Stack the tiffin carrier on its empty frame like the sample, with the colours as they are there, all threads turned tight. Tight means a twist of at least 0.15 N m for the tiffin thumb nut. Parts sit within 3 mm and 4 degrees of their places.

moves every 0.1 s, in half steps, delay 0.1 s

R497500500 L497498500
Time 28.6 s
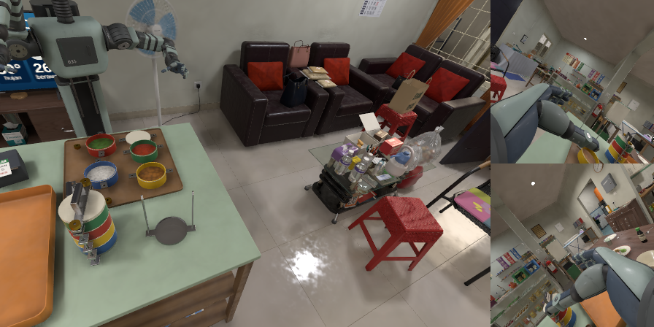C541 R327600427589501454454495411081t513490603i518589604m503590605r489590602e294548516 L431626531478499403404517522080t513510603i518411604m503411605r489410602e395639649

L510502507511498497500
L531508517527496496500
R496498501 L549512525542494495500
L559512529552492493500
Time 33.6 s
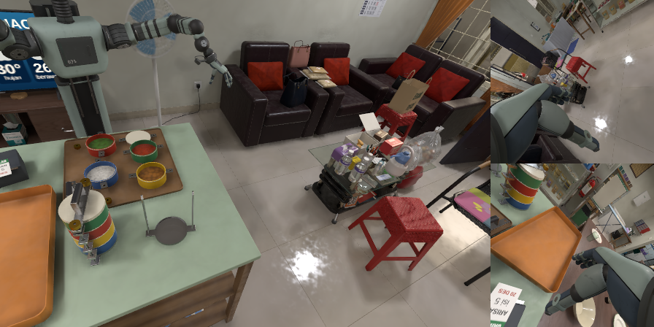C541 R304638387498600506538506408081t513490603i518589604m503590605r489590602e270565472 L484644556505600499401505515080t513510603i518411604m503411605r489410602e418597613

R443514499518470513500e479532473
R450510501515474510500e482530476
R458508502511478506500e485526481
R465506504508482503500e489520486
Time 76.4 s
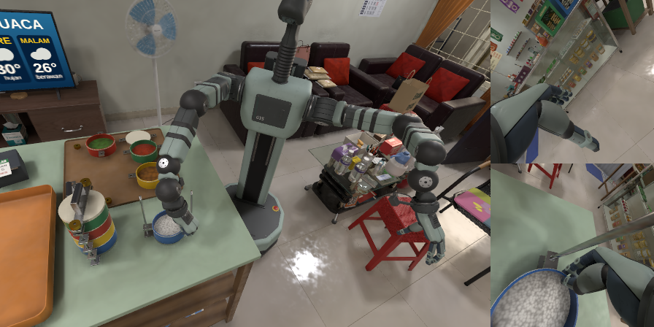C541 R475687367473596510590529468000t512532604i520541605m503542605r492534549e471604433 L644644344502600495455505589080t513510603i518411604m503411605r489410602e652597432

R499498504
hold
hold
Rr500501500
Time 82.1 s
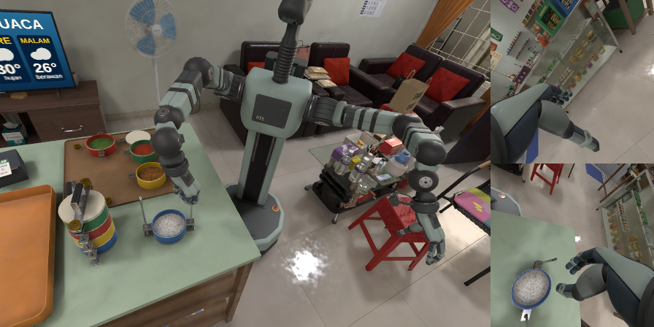C541 R472643373468594512589534470028t513519605i519560605m505560605r492534555e472578444 L644644344502600495455505589080t513510603i518411604m503411605r489410602e652597432

R457528582500498500500e481452546
R454544587500496500500
R454548587
R452548586500498500500
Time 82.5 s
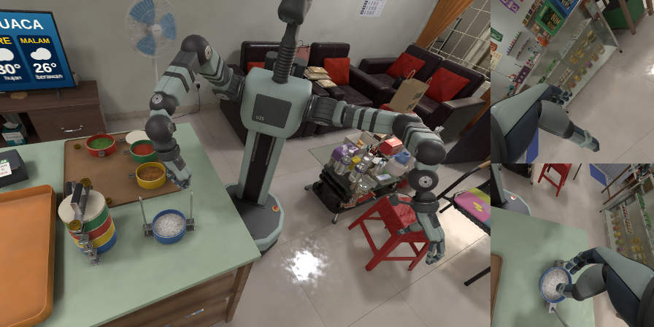C541 R462651391468594511590534471028t513519605i519560605m505560605r492534555e468568454 L644644345502600495455505589080t513510603i518411604m503411605r489410602e652597432

R452546586500498500500
R455544586500498500500
R454544587500498500500
R454546587500496500500
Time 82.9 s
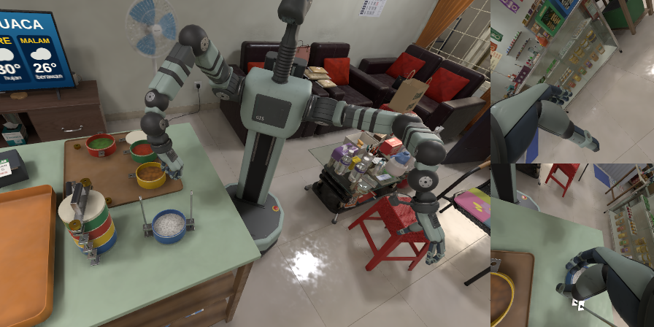C541 R452662410468594510590534473028t513519605i519560605m505560605r492534555e465564460 L644644345502600495455505589080t513510603i518411604m503411605r489410602e652597432

R455548583
R461552572
R470556555501498501500
R483554531
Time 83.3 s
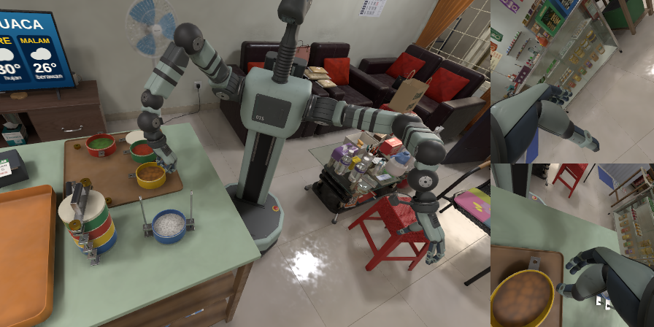C541 R444672424467594509590534474028t513519605i519560605m505560605r492534555e462565462 L644644345502600495455505589080t513510603i518411604m503411605r489410602e652597431

R494544511
R500524503
hold
hold
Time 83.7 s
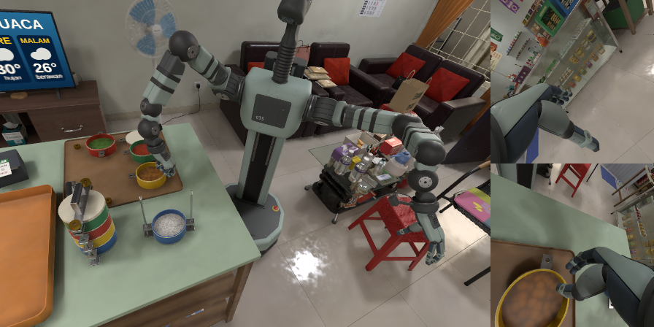C541 R443680426467594510590534475028t513519605i519560605m505560605r492534555e459570458 L644644344502600495455505589080t513510603i518411604m503411605r489410602e652597431

hold
R499500501
hold
hold
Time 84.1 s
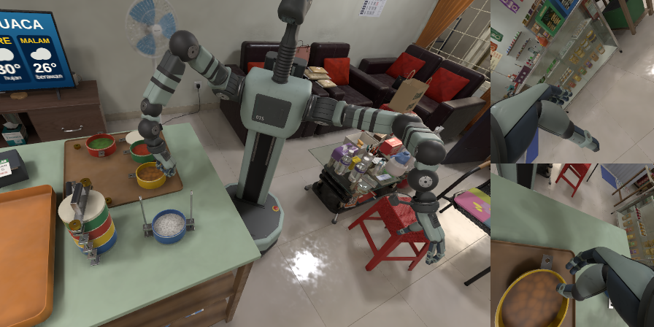C541 R443680426467594510590535475028t513519605i519560605m505560605r492534555e459570458 L644644345502600495455505589080t513510603i518411604m503411605r489410602e652597431

hold
hold
hold
R500500500
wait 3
R499518501t500505500i500497500m500497500
